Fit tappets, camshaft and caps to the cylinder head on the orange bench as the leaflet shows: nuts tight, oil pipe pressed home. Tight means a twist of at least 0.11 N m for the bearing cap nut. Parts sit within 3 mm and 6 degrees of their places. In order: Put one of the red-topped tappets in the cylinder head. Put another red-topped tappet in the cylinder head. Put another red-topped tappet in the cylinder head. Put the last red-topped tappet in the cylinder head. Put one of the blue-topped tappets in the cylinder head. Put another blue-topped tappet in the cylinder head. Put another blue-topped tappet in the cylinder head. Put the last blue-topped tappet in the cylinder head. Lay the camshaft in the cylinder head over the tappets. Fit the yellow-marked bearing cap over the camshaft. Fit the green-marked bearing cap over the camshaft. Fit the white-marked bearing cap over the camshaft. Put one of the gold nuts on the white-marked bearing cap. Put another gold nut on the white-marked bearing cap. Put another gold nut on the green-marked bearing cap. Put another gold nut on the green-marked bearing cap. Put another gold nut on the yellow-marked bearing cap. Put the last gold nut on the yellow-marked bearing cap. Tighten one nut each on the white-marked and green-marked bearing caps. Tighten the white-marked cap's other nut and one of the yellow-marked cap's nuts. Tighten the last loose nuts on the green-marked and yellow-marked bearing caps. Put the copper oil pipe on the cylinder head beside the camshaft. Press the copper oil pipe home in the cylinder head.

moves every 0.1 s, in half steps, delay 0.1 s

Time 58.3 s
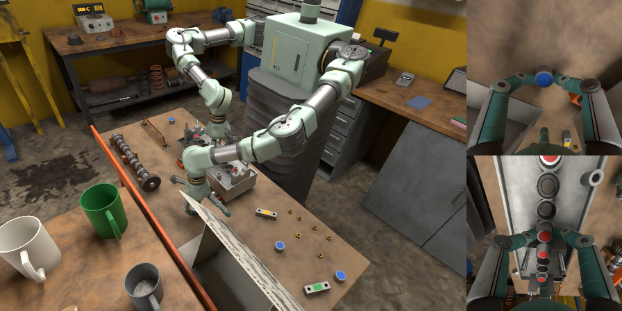C541 R491661444499600503403500475088t500479647i520511647m402556627e454577496 L476687394500600500482500598091t500524646i521487647m403444627e542601394

R502512501
R502512504
hold
hold
Rt500499499i498500499
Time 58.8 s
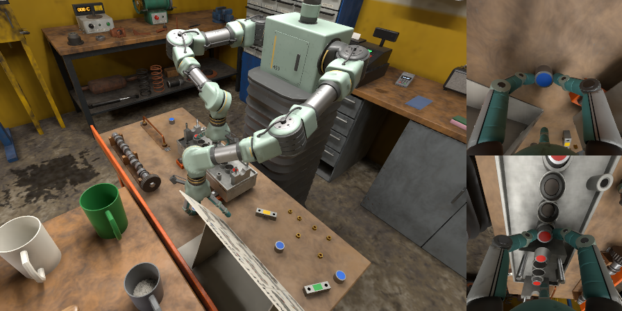C541 R491664444500600503404501472088t500480647i520511647m402556627e454578496 L476687394500600500482500598091t500524646i521487647m403444627e542601394

Ri496499499
Rt500499499i494499499
Ri493497498
Rt500494499i504502499
Rt500495498i505501499
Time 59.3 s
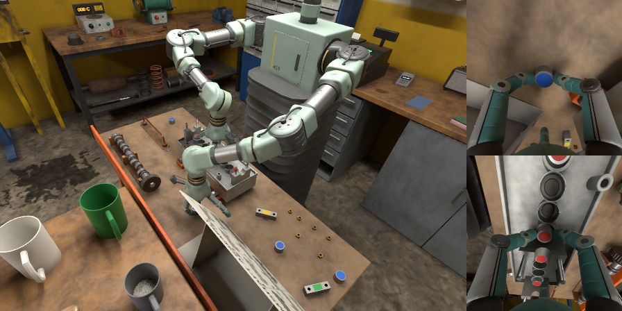C541 R491664444500600503404501472089t500477646i518512647m402556627e454578496 L476687394500600500482500598091t500524646i521487647m403444627e542601394

Rt500494499i506500499
R502498501t500490501i506500500
Rt500492502i507504501
Ri507505501
hold
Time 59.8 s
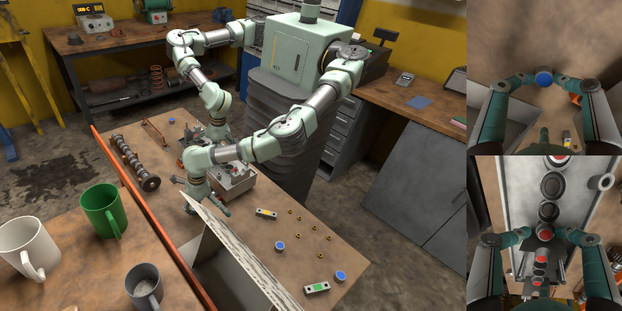C541 R491664445500600504404501472103t500465646i527515646m402556627e454578496 L476687394500600500482500598091t500524646i521487647m403444627e542601394

hold
hold
hold
R502474501 L503474503
R500448503 L505446504
R498410506 L507406508500502500500
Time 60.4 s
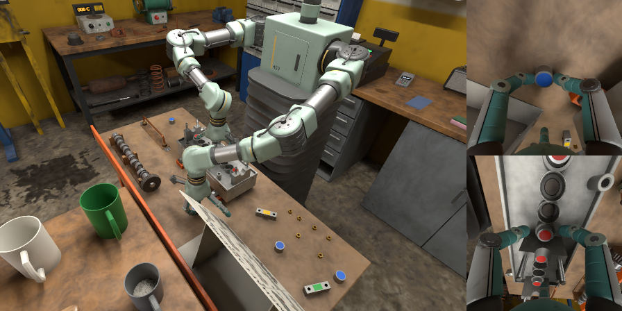C541 R491662444500600503404501472106t500465647i531517647m402556627e454576496 L476686394500600500482500598091t500524646i521487647m403444627e542599393

R495386516 L515380517500506500500
R480370535 L531366535500512500500
R464372561 L549368554502518501500
R442400592498498499500 L570388579503526500500
R426434615 L586412597503534500500e542448467
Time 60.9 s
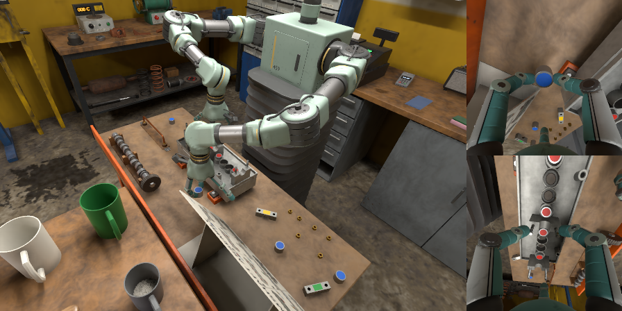C541 R487639450500600503404501472106t500465647i531517647m402556627e450558508 L481662400499600500489500599091t500524646i521487647m403444627e549581383

R414478629 L596440610501540498500e540468473
R411506634500500500500 L599460613500542500500
R412528632 L593482605500538500500
R412534632 L579500587503532500500
R413538630499500502500 L553518555503520500500
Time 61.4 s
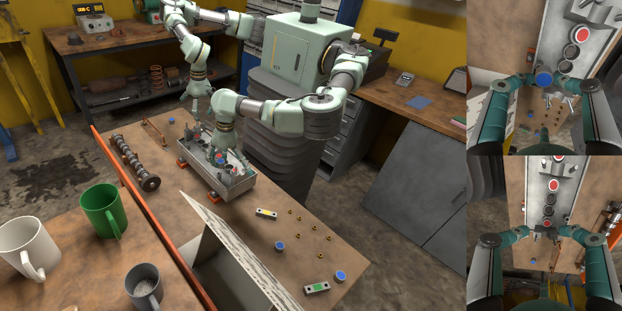C541 R469636477500600502404501471106t500465647i531517647m402556627e443558541 L501651422499600500517500599091t500524646i521487647m403444627e555577379

R413538630 L529530528
R414538629 L511526509
R414536629 L503518503
R413536630
R413538630500500500500
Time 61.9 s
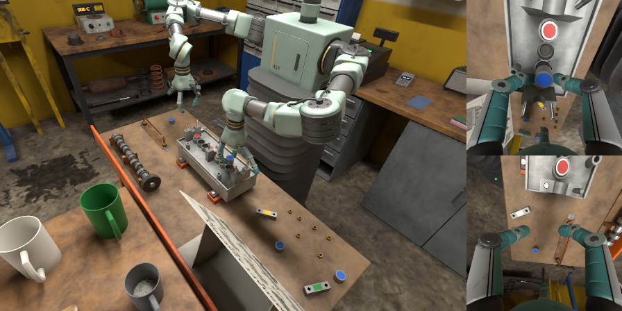C541 R450645504500600501404500471106t500465647i531517647m402556627e447564573 L505656427499600501523499597091t500524646i521487647m403444627e555580380

R414542629
R417550626499500502500
R422564619e538544574
R428580612
R441594589
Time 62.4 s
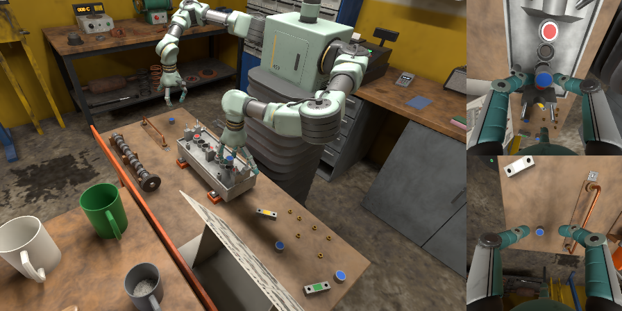C541 R431656531500600500404500471106t500465647i531517647m402556627e456572593 L505657428499600501523499597091t500524646i521487647m403444627e555580380

R457600566
R478590536
R492570517
R502540504
R503516500
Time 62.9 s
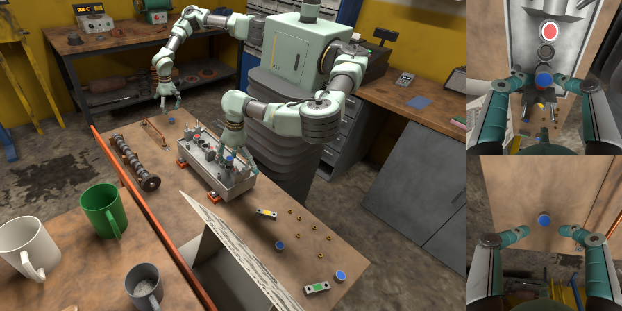C541 R424675542500600500404500471106t500465647i531517647m402556627e455578592 L505657427499600501523499597091t500524646i521487647m403444627e555580380

hold
hold
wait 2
R504496498
R504496495
L504498498
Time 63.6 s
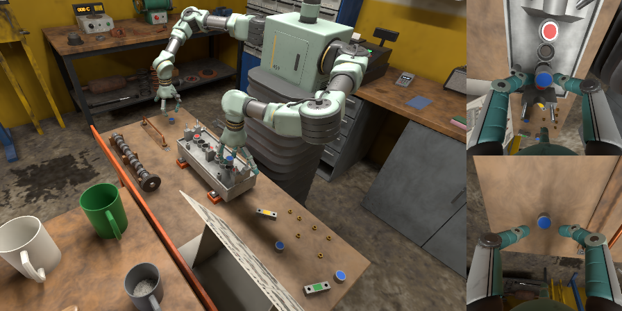C541 R424677542500600500404500471106t500465647i531517647m402556627e455578592 L505657427499600501523499597091t500524646i521487647m403444627e555580380

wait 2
L503498500
hold
R504498501
R504512501 L503506500501500498500
R504528501 L503514500
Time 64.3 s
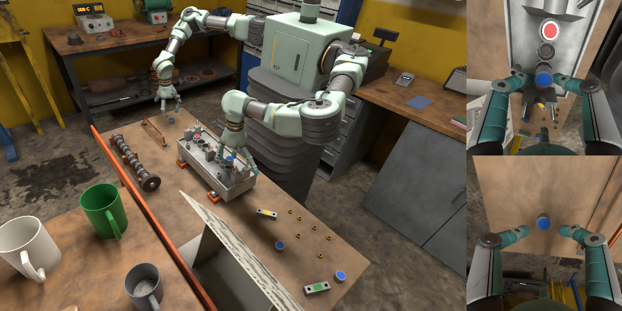C541 R424677541500600500404500471106t500465647i531517647m402556627e455578592 L505657427499600501523499597091t500524646i521487647m403444627e555580380

R504542501 L503520500503500497500
R503546500 L503518500501502498500
R503540500 L501514498501508498500
R502530501500502500500 L501508498500516500500
R504516501 L501504498500526500500
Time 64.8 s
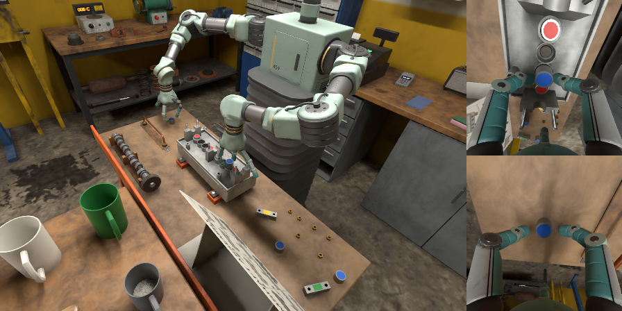C541 R424686542500600500404500471106t500465647i531517647m402556627e453582588 L505661427501600502525497597091t500524646i521487647m403444627e555583380

R503506500 L501502498499532502500
L500502497499534502500
L500504497500534500500
L501506498500524500500
L503508500
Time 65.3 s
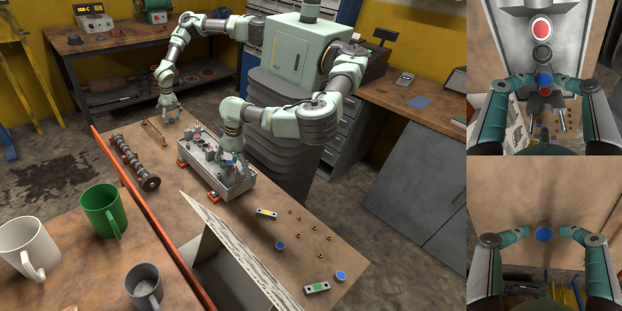C541 R424687542500600500404500472106t500465647i531517647m402556627e453583588 L504662427501600502546498589091t500524646i521487647m403444627e553581381

L503510500
L503512500
hold
hold
hold
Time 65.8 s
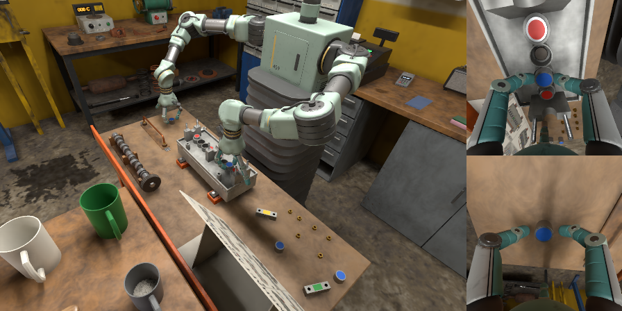C541 R424687542500600500404500472106t500465647i531517647m402556627e453583588 L504664427501600502549498587091t500524646i521487647m403444627e553582381

hold
Lt500508499i505497499
Lt500506499i504498499
Lt500505498i504498499
Lt500508500i507496500
Lt500506501i507496501
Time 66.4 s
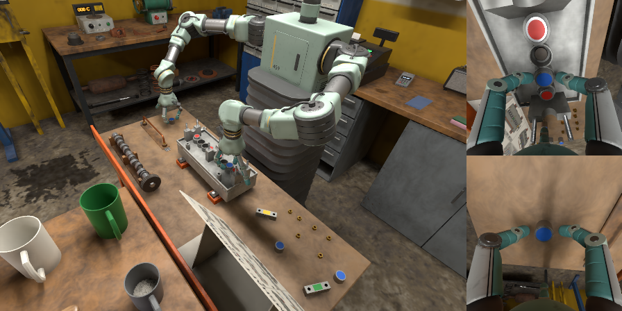C541 R424687542500600500404500472106t500465647i531517647m402556627e453583588 L504664427501600502549498587098t500530645i525485645m403444627e553583381

Li505497501
Lt500501501i503499501
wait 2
Rt500510500i494497500
Lt500499500
Rt500509500i494497500
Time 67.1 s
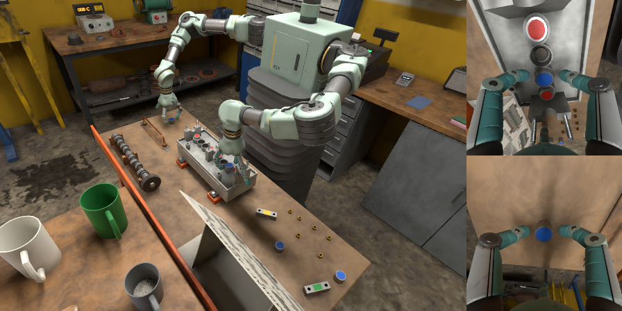C541 R424687542500600500404500472101t500470647i528516647m402556627e453583588 L504664427501600502549498587107t500536646i531482647m403444627e553582381

Ri494497500
hold
hold
Rt500501499i497497499
Rt500502498i497496498
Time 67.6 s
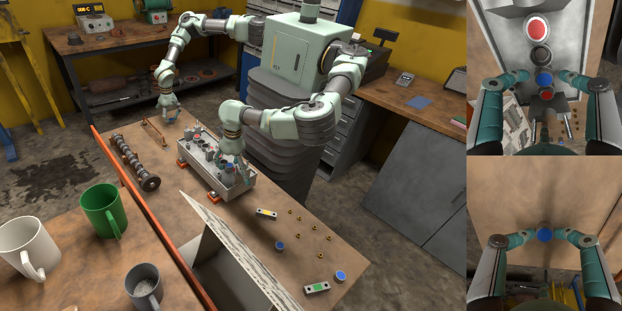C541 R424687542500600500404500472093t500475647i522514647m402556627e453583588 L504664427501600502549498587106t500535646i531482647m403444627e553582381

Rt500503498i496496498
Rt500504498i496495498
hold
Rt500505499
hold
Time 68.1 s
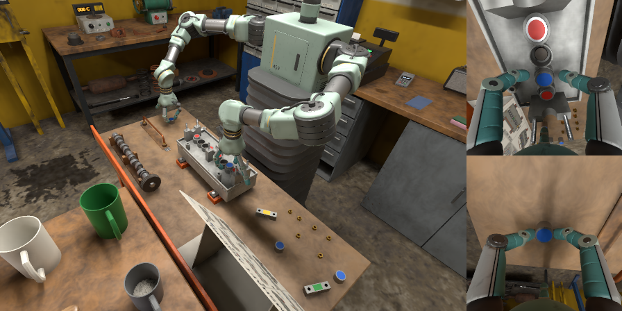C541 R424687542500600500404500472092t500475646i521513647m402556627e453583588 L504664427501600502549498587106t500535646i531482647m403444627e553582381

hold
R504474501 L503476500
R504446498 L504452498
R510408490 L508416493500496500500
R518380478 L517396483500488500500
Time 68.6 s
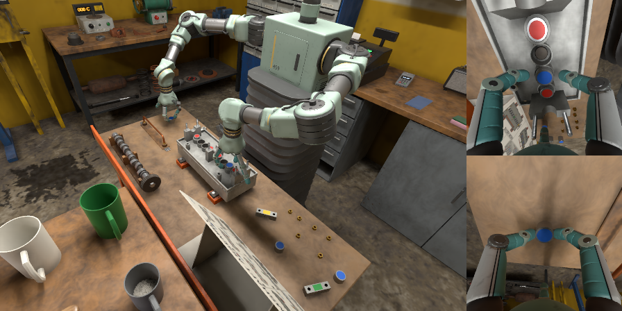C541 R424683542500600500404500472092t500476646i521513647m402556627e454580590 L504660426501600502549498587106t500535646i531482647m403444627e554578380

R531366458 L532388457500470500500
R543364437 L553400427500450500500
R558378415500500500500e486458476 L571438398498430499500
R566392399e474458456 L582478381498420499500
R576412386e461458427 L585516376498414499500
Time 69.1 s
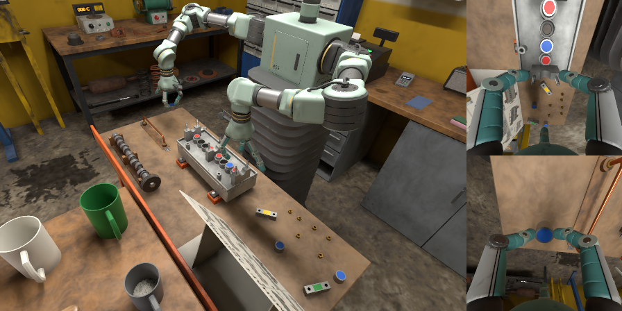C541 R431657530500600500404500472092t500476646i521513647m402556627e454571591 L513641414501600501520498598106t500535646i531482647m403444627e572568372

R579428379500498500500 L585536376498414499500
R583440374 L585546378498416499500
R583446374 L584552380498416499500
R586450374 L585558381498418499500
R587450372 L582560381497418500500
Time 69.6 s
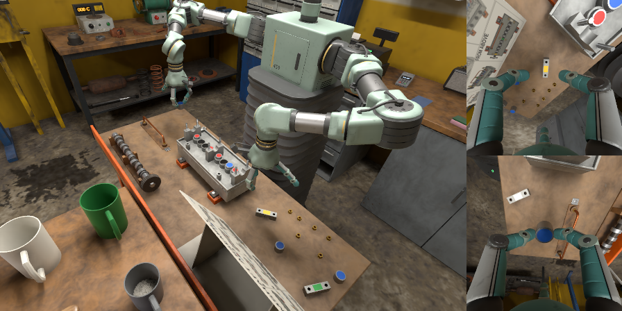C541 R448643504499600500404499471092t500476646i521513647m402556627e445564570 L530650388501600502459499591106t500535646i531482647m403444627e598575367

R588458371 L580568385496420499500
R588474371499500502500e484480344 L575576394497426500500
R582510379 L563586412497438500500
R572548391 L549590432497452500500
R551578423 L530578460497470500500
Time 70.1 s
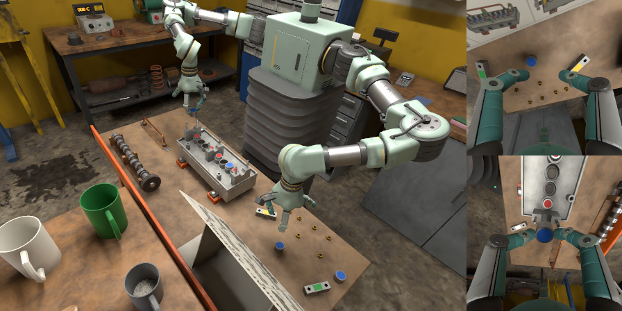C541 R466638477498600500404498471092t500476646i521513647m402556627e442562538 L546666365500600501418500557106t500535646i531482647m403444627e612584369

R531590455 L514562483
R514580486 L503536500
R504562501
R502536504
hold
